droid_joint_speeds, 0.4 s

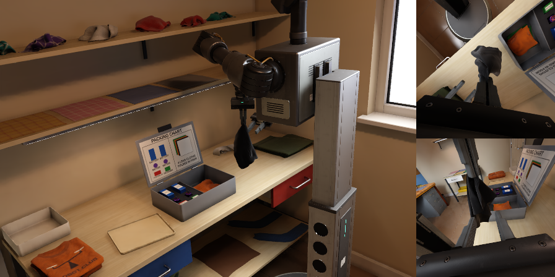R joints 41 59 -78 103 -25 32 34, 395 -184 1033, -2 95 -32, 100 2 0, 40. L joints 106 -19 -116 97 -58 11 -32, 388 -96 1107, 0 0 -100, 84 54 0, 2. Torso joints 939. Base. Camera -683 1385 1746, 62 -70 -36, -77 -64 -7

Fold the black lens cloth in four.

[0.02, -0.01, 0.01, 0.02, -0.02, 0.01, 0.01, 0.64, 0.01, -0.02, -0.04, -0.01, 0.05, 0.01, -0.27, 1.00, 0.000, 0.000, 0.000, 0.000]
